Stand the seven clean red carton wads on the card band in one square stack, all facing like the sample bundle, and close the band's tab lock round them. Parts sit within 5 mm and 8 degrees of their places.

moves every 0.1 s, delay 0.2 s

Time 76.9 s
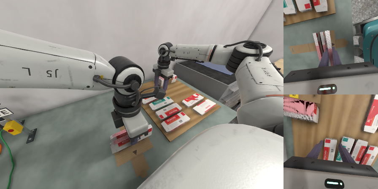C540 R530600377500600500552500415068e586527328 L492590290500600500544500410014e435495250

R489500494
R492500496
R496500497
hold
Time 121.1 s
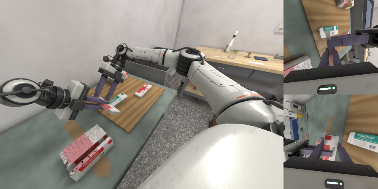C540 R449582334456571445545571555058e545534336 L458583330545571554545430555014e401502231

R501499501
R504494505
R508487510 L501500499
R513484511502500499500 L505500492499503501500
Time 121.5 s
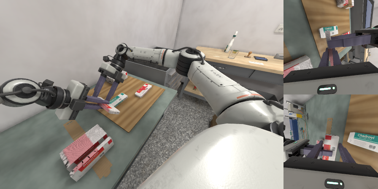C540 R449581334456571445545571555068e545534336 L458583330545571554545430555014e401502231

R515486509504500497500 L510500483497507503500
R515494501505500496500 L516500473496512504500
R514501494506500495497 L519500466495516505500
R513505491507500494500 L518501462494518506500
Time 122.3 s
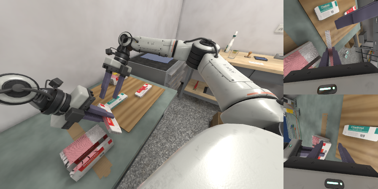C540 R461577335464582456552557564065e554527336 L468584309549582531570442542014e401500229

R514505492506500494500 L505501467497517508500
R514504492507500495500 L502501468497517508500e505491498
R515504493507500495500 L500501470497517508500
R515504493506500494500 L498502474498517508500
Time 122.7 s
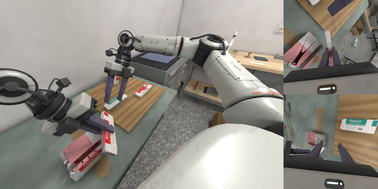C540 R467579331471589464556546569065e558524335 L471584294544589514585454525014e402497227

R515505493506500494500 L496503477499517508500
R515504493506500495500 L495504480499517509500
R515504493506500495500 L494504483500517509500
R515504494507499494500 L493504486501517508500
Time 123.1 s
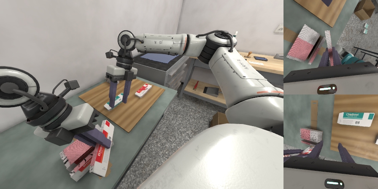C540 R474582328479594475560533573065e563521334 L470586281533594500594467499014e404493227

R515504494507499494500 L492503488501517508500
R515503494506500495500 L491503490501517508500
R516503494506500495500e504492497 L492503493502517508500
R516504494506500494500e503491497 L492504496503517508500
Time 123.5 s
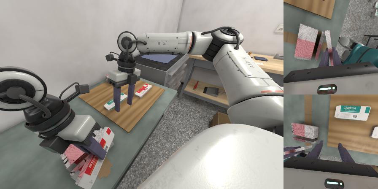C540 R481583325487598485562520576065e565518333 L466587276520598495594479474014e407492228

R516504494506500494500 L492504498504517508500
R516504495507500494500 L493503501504517508500
R515503495507500495500 L495502503504516507500e510494504
R513502495505500496500 L496502504504513506500
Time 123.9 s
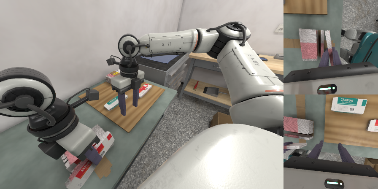C540 R487585323494600493563509577065e566516332 L463589275508600496587491452014e409490229

R510502496503500497500 L497502503503509504500
L499501501501505502500
L500500501
hold
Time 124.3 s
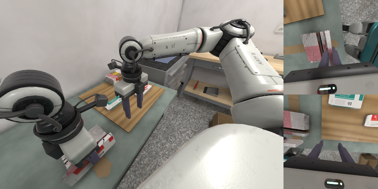C540 R492586321500600500563500577065e567514331 L461590276500600500577500437014e412488230

hold
R500500500 L500506499
L500513499499500500500
L500521500499500501500
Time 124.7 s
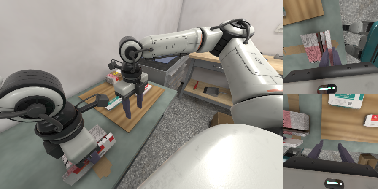C540 R492586321500600500563500577065e566514331 L461590276500600500577500436014e412489230

L499527500499500501500
L499527500498500501500
L498523501
L496514503
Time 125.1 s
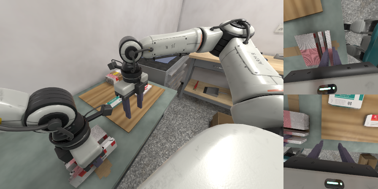C540 R492586321500600500563500577065e567514331 L461600276499600498577500436014e413492235

L493506505
L492501506
L492500506
L493499505
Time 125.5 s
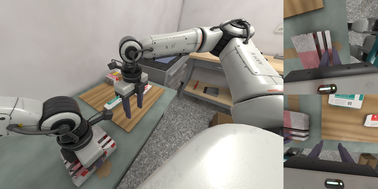C540 R492586321500600500563500577065e567514331 L459606278499600498577499436014e414496239

L496500504500498501500
L501502500500494500500e506496501
L505503496500490500510
L504501496500492500505
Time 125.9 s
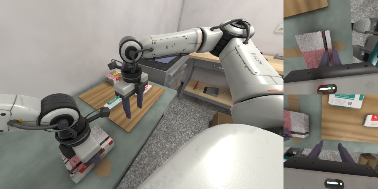C540 R492586321500600500563500577065e567514331 L457606279498600497580500440014e413496238

hold
hold
hold
hold
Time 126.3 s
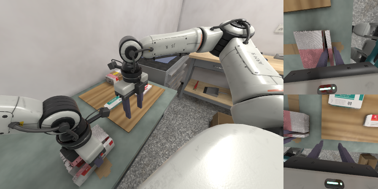C540 R492586321500600500563500577065e567514331 L458606278499600497584500446019e415495238

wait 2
L500492500
L500482500
L500471500
L499465502500499500500
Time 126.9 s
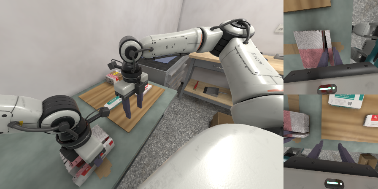C540 R492586321500600500563500577065e567514331 L458605278499600497584500445019e414494238

L493472507500494500500
L487485513501488500540
L480495519501484499540
L477500523501482499540
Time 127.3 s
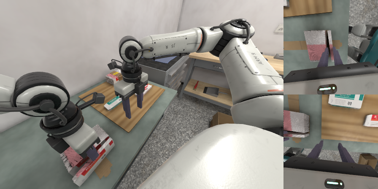C540 R492586321499600500563500577065e566514331 L457592280499600498586500449019e413490232

L475502524501481500537
R499500499 L475502523502481500500
R496501492 L474502523502482500500
R491503484 L474502524502482500500e501504505
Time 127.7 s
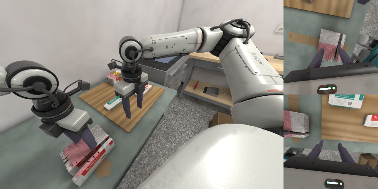C540 R492586321500600500563500577065e566514331 L446591290500600499597500477066e410493232

R485504475 L473502524502482500500
R481505468 L473502524502482501500
R479506465500500499500 L472502524502481501500e495514508
R479506465 L472502524502481501500e494516508
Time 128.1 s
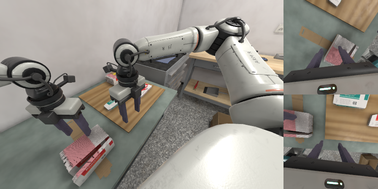C540 R487587312500600500563500577065e557512332 L434592301501600502600499504066e410496235

R478506465 L471502524502482501500e496516509
R479506464e464491493 L471502523502482501500e495519509
R479506464 L471502523502482501500
R479505465 L470502522502482501500
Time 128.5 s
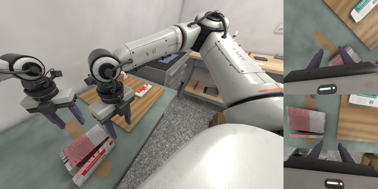C540 R479589299501600501563499577065e545509331 L423593310499600504596500529066e408501238

R479505465 L472506521502482501500e500520512
R480505466 L474512518502481501500e499523512
R483505472 L476519515501481502500
R488504481 L479522513501482502500
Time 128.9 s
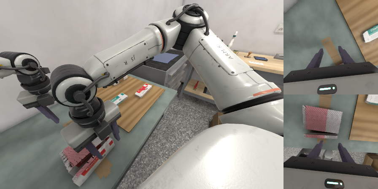C540 R469592283501600501563499577065e528507326 L411594320497600505584500554066e407510243

R494502491 L485520511502486501500e500522508
R498500497 L488514507502490501500e498517505
L493507503501495501500e499509503
hold
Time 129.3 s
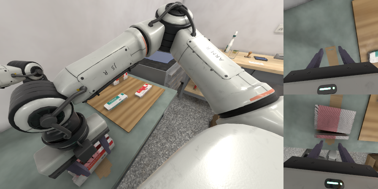C540 R464593274501600500563499577065e518507322 L402603326494600506567500574066e409520248

hold
hold
R499506501500497500500
R497513502500495500500
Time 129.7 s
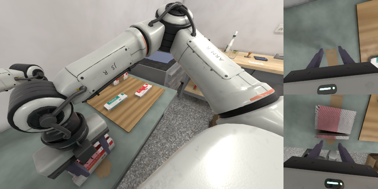C540 R464593274500600500563500577065e519507322 L400604326493600506563500577066e409522249

R497521501500494500500
R498527501500494501500 L500501500
R499528501
R499525501500499500500
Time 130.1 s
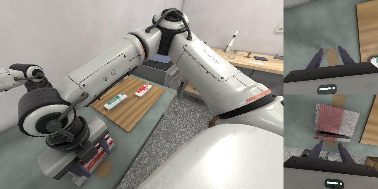C540 R463599275501600500558500581065e517510322 L400604326493600506563500577066e409522249

R496515503
R494506505
R495502505
R496501504
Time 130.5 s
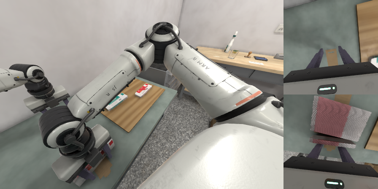C540 R462609275500600500556500583065e514515323 L400605326493600506563500577066e409522249

R496500503500503500500
R496500503500505500500
R496500504500506500500
R496500504500506500500
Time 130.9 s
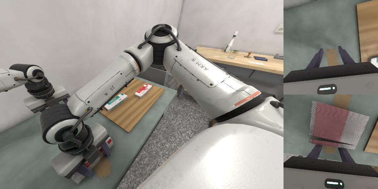C540 R460609277500600500557500582065e514516323 L400605326493600506563500577066e408522249

R497500502500504500500 L500502501
R500500500 L499504500
R504500496 L499507500
R510500492 L499508500
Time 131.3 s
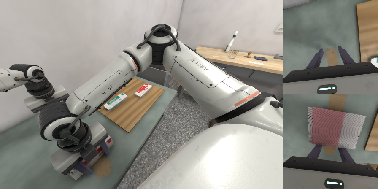C540 R458609278500600500563500577065e513516323 L400605327493600506563500577066e409522249

R517500487499500499500 L500508499
R521501483499500498500 L500508499500499500500
R518503484499500498500e499496498 L499508500
R513504488498500498500 L499506500
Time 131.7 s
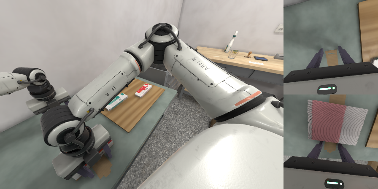C540 R463609275501600499564500577065e514516323 L400608326493600506563500577066e408524249

R508504494 L500504500
R503504498499500499500 L500503500
hold
hold
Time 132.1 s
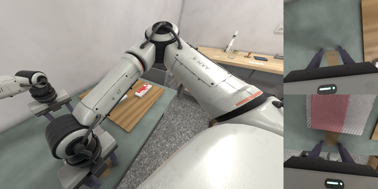C540 R469611270503600497564500577065e514515323 L399610326493600506563500578066e408525249

R501502500499500499486 L500502500
L500501500500500500486
R501502501
hold
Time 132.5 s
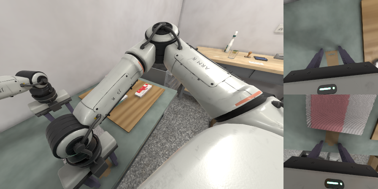C540 R469611270503600497564500577065e514515323 L399610326493600506563500578066e408525250

hold
hold
hold
R500502500500500500497
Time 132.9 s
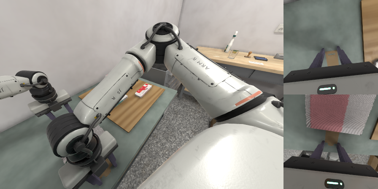C540 R469611270504600497564500577053e514515323 L399610326493600506563500578053e408525250

hold
R500501500 L500500500
R500499500 L500493500
R499495500 L501482499
R499490500 L503470497
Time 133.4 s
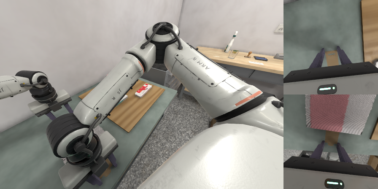C540 R469611270504600497564500577053e514515323 L399610326493600506563500578053e408525249

R498487501 L506463495
R496485503 L511458492
R494485505 L515456488
R493486506 L518460485
